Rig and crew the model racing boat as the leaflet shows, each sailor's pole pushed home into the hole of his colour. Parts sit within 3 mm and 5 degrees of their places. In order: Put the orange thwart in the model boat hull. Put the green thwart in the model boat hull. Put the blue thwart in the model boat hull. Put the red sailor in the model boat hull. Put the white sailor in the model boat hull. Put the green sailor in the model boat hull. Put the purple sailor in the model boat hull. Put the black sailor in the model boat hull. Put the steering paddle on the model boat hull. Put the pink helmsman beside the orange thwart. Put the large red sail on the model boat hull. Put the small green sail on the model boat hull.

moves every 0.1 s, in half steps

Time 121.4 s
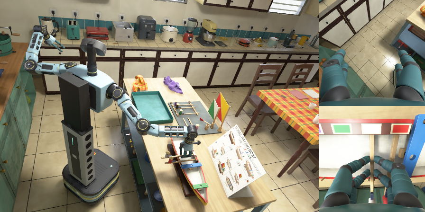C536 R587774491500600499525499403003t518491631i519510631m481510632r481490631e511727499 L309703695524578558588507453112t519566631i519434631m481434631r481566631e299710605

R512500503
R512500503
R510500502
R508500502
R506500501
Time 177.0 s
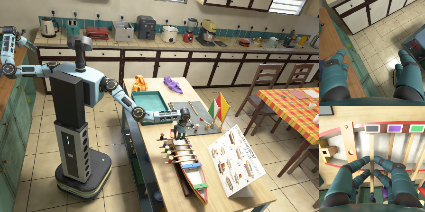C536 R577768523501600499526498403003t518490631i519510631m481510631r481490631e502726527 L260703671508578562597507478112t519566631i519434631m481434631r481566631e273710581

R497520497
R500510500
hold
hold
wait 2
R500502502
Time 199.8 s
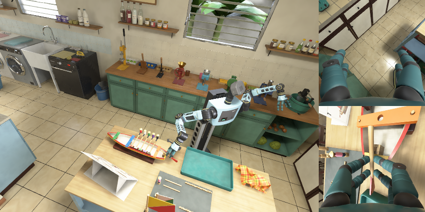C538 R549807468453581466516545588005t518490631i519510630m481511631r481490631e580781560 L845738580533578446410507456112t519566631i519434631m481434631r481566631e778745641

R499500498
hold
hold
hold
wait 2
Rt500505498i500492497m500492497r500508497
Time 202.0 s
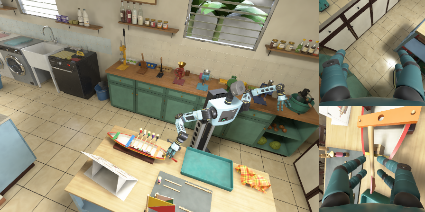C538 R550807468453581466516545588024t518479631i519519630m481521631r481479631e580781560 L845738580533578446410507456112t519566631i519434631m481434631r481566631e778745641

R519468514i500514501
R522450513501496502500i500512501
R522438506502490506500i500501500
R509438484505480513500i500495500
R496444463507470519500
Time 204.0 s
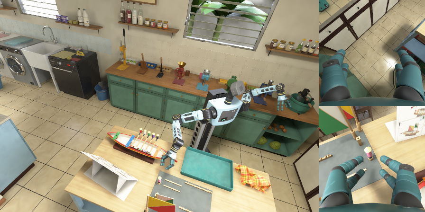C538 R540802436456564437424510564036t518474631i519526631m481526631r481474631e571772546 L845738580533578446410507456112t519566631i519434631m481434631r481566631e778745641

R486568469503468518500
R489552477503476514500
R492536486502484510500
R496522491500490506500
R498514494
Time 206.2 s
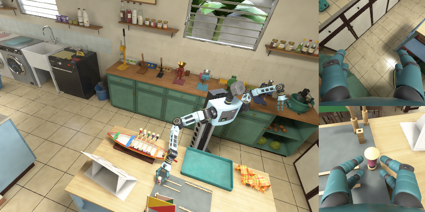C538 R532821421460562432414500551036t518474631i519526631m481526631r481474631e570771531 L845738579533578446410507456112t519566631i519434631m481434631r481566631e778745641

hold
Rt500505500i500494500m500495500r500505500
hold
Rt500505500i500494500m500495500r500505500
Rt500505500i500494500m500495500r500505500
Rt500505500i500494500m500495500r500505500
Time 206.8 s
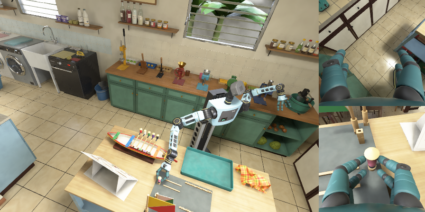C538 R532821421460562432414500551021t518481631i519519631m481520631r481480631e570770531 L845738579533578446410507456112t519566631i519434631m481434631r481566631e778745641

Rt500505500i500494500m500495500r500505500
Rt500503500i500499500m500495500r500505500
Rt501500500m500495500r500505500
Rt500499500m500495500r500505500
Rm500495500r500505500
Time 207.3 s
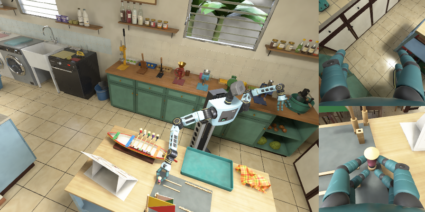C538 R532821421460562432414500551020t519482632i519518632m481513631r481487631e570770531 L845738579533578446410507456112t519566631i519434631m481434631r481566631e778745641

Rm500495500r500505500
Rm500495500r500505500
Rm500495500r500505500
Rm500495500r500505500
Rt500507498i500490497m500493497r500506497
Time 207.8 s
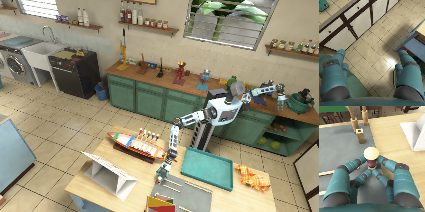C538 R532821421460562432414500551020t518482632i519518632m481507632r481493632e570770531 L845738579533578446410507456112t519566631i519434631m481434631r481566631e778745641

Rt500512495i500482493m500486492r500513492
Rt500515493i500477489m500481488r500519488
Rt500514494
Rr500518490
Ri500478490
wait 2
R500482500
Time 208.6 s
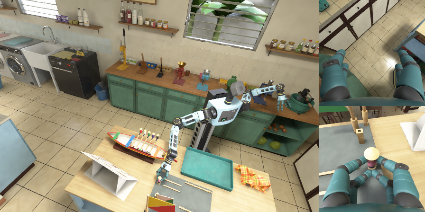C538 R532821421460562432414500551015t518484630i519516631m481505630r481495630e570770531 L844738579533578446410507456112t519566631i519434631m481434631r481566631e778745641

R500466500
R502454499
R501448502
R501436508
R501422519500502500500
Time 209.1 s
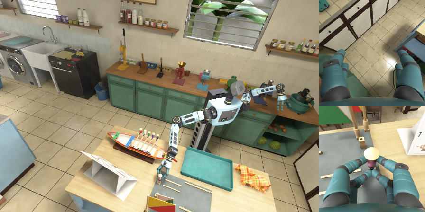C538 R533811422460562432414500551015t518484630i519516631m481505630r481495630e569768533 L844738579533578446410508456112t519566631i519434631m481434631r481566631e778745641

R503402533
R504388548e503508544
R502380555500502500500e505512545
R503384557
R502402549500502500500
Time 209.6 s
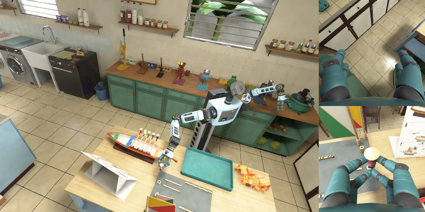C538 R533788432459562432414500552015t518484630i519516631m481505630r481495630e569769541 L845738580533578446410507456112t519566631i519434631m481434631r481566631e778745641

R502426538
R500456522500502500500
hold
hold
R500498500
hold
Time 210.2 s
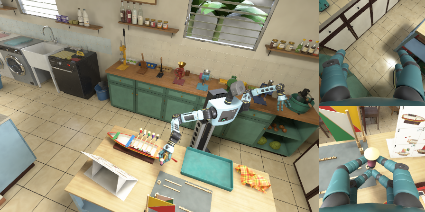C538 R533780435459562433415500553015t518484630i519516631m481505630r481495630e569769544 L844738580533578446410507456112t519566631i519434631m481434631r481566631e778745641

hold
Rt500512496i500477489 B496500500
B486501500
B471502500
B459504499
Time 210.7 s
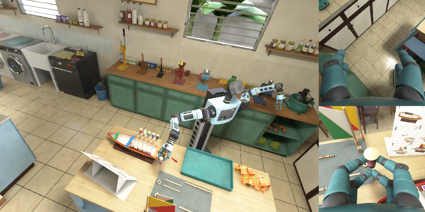C538 R531781442459562433415500553015t518484630i519515631m481505630r481495630e567769550 L842738586532578447410508456112t519566631i519434631m481434631r481566631e776745647

B451504499
B449504499
B452504499
B461503499
B475502500
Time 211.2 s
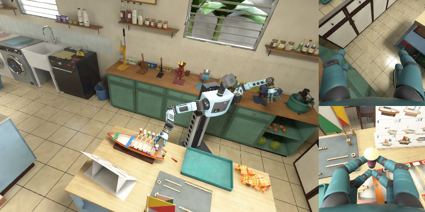C538 R523780469459561433415501553015t518484630i519515631m481505630r481495630e560769575 L834738612532577446410507457112t519566631i519434631m481434631r481566631e769745671

B490501500
hold
hold
hold
hold
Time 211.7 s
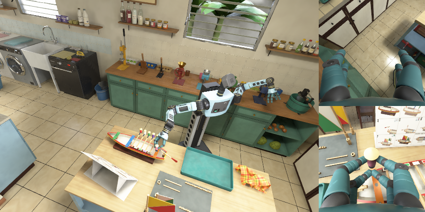C538 R523781468459562433415500553015t518484630i519515631m481505630r481495630e559769577 L835738611532578446410507457112t519566631i519434631m481434631r481566631e769745673

hold
R501498502
hold
hold
hold
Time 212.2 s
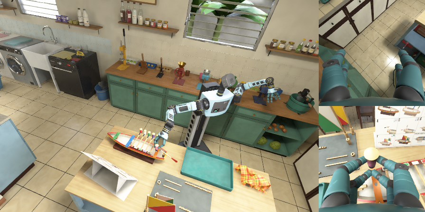C538 R523780469459562433415500553015t518484630i519515631m481505630r481495630e559769577 L835738612532578446410507457112t519566631i519434631m481434631r481566631e768745673

hold
R504514522e514528514
R511532543501500502500e525544531
R515548561503500501500
R517556564
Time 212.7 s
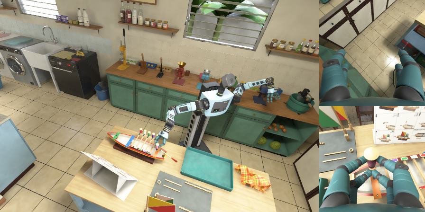C538 R525785476458562433415499553015t518484630i519515631m481505630r481495630e562774582 L835738612532578446410507457112t519566631i519434631m481434631r481566631e769745673

R513554549503500501500
R507546529
R503532512
R501520504
R500510500
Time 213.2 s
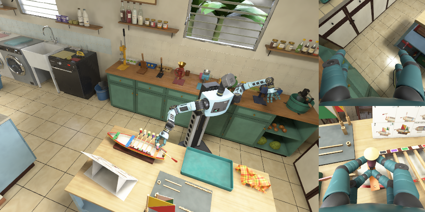C538 R526793481458562434415499553015t518484630i519515631m481505630r481495630e566778589 L835738612532578446410507457112t519566631i519434631m481434631r481566631e769745673

hold
hold
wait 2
R500504500
R500510500499500498500
R500514500
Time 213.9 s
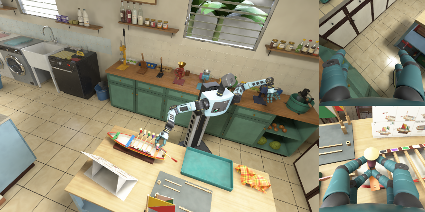C538 R526794481458562434415499553015t518484630i519515631m481505630r481495630e567778589 L835738612532578446410507457112t519566631i519434631m481434631r481566631e769745673

R500514500
R500514500
R500514500
R500514500
R500514500
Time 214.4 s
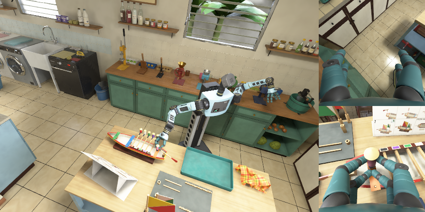C538 R526797481458562434415500553015t518484630i519515631m481505630r481495630e567779590 L835738612532578446410507457112t519566631i519434631m481434631r481566631e769745673

R500516500
R500516500
R501516497
R501514497
R500512500
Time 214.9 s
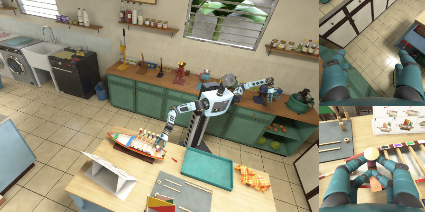C538 R526800481458562434415500553015t518484630i519515631m481505630r481495630e568780590 L835738612532578446410507457112t519566631i519434631m481434631r481566631e769745673

R500510500
hold
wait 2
Rt500506498i500488495m500491495r500509495
Rt499500500i500499500m500499500r500499500
Rt500498500i500502500m500502500r500498500
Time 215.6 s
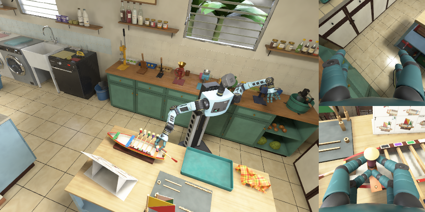C538 R526801481458562434415500553018t518483631i519517631m481506630r481493630e568780590 L835738612532578446410507457112t519566631i519434631m481434631r481566631e769745673

Rt500496500i500504500m500504500r500496500
Rt501489500i500510499m500516500r500485500
Rt501488500i500511499m500517500r500483500
Rt500495500i500506500m500515501r500486501
R500500500
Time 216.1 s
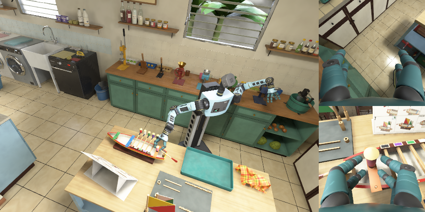C538 R526801481458562434415500553038t519473631i519527631m481523631r481477631e568780590 L835738612532578446410507457112t519566631i519434631m481434631r481566631e769745673

Rt500502500r500496500
Rm500502500r500498500
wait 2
R510486513
R517472528
R523454541500502500500
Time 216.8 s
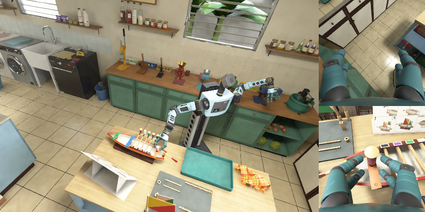C538 R527800483458562434415499553036t519474631i519526631m481526631r481474631e569780592 L835738612532578446410507457112t519566631i519434631m481434631r481566631e769745673

R521438543
R508414538498506501500e507506508
R492394529498510501500e497504486
R483380522498514501500
R478374520498516501500
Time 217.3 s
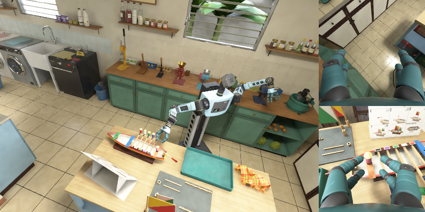C538 R528782491455561435418500557036t519474631i519526631m481526631r481474631e569780593 L835738612532578446410507457112t519566631i519434631m481434631r481566631e769745673

R477370518498516501500
R475368519498516501500
R477372518499516503500
R478380515499514503500
R482400514499512503500
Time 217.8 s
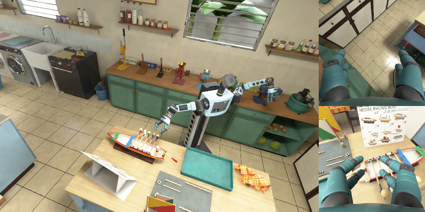C538 R523755495448560440424500566036t519474631i519526631m481526631r481474631e562772585 L835738612532578446410507457112t519566631i519434631m481434631r481566631e769745673

R487422510
R493454505498506501500
R496476501
hold
hold
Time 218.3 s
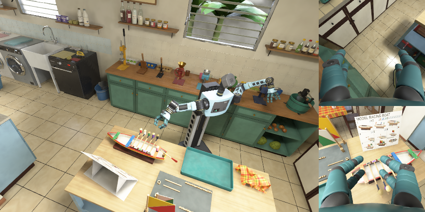C538 R521745496445560442427500569036t519474631i519526631m481526631r481474631e559767580 L835738612532578446410507457112t519566631i519434631m481434631r481566631e769745673

hold
hold
B499499500
B497497501
B494493502
B490489502
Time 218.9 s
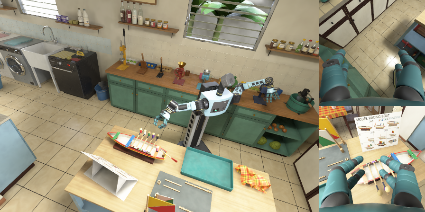C538 R520745496445560441427500568036t519474631i519526631m481526631r481474631e557767581 L833738613532578446410507456112t519566631i519434631m481434631r481566631e767745674

B486486502
B483483504
B480479505
B477475505
B474472505
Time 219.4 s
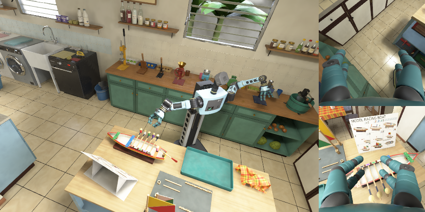C538 R507745500446560441426500567036t519474631i519526631m481526631r481474631e544767585 L818738622533578447411507455112t519566631i519434631m481434631r481566631e752745681

B471469506
B468466507
B466463508
B464461508
B461459509
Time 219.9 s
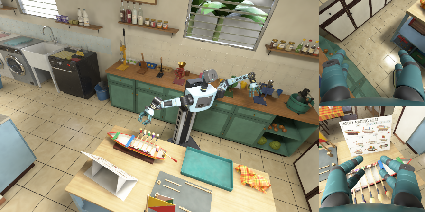C538 R485745505448560439424500565036t519474631i519526631m481526631r481474631e521767590 L792738636535578448412507453112t519566631i519434631m481434631r481566631e726745692

B459456509
B457454510
B455452510
B454450510
B453449510
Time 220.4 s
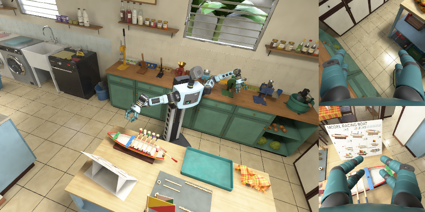C538 R455745511450560437422500562036t519474631i519526631m481526631r481474631e489767598 L757738653537578449414507449112t519566631i519434631m481434631r481566631e690745707

R499502498 B451448511
B450447511
B450446511
B450446511
B450446511
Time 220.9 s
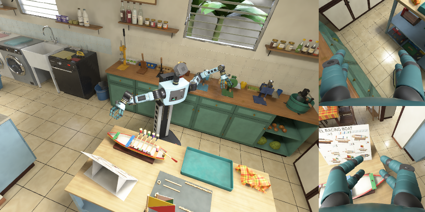C538 R422745516453560435419500559036t519474631i519526631m481526631r481474631e452767604 L718738671539578451416507446112t519566631i519434631m481434631r481566631e649745722

B450446511
B450446511
B450447511
B451448511
B453449511
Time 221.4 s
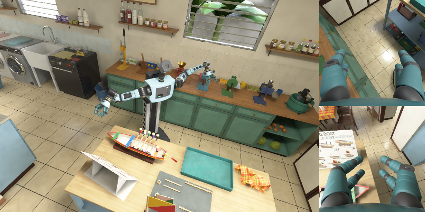C538 R388745520456560433417500555036t519474631i519526631m481526631r481474631e415767609 L677738688541578452419507442112t519566631i519434631m481434631r481566631e606745735

B454450511
B455451510
B456453509
B458456509
B460458509
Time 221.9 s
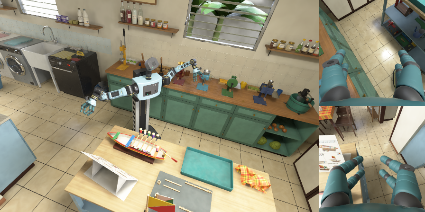C538 R359745523458560431415500552036t519474631i519526631m481526631r481474631e382767613 L641738700543578454421508439112t519566631i519434631m481434631r481566631e568745746

B463460509
B465462508
B468465507
B470469506
B473472506
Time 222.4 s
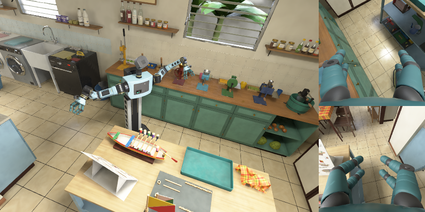C538 R337746523460560430413500550036t519474631i519526631m481526631r481474631e356767614 L614738709544578455423508437112t519566631i519434631m481434631r481566631e539745753

B476475505
B480478505
B483481504
B486484503
B489488502
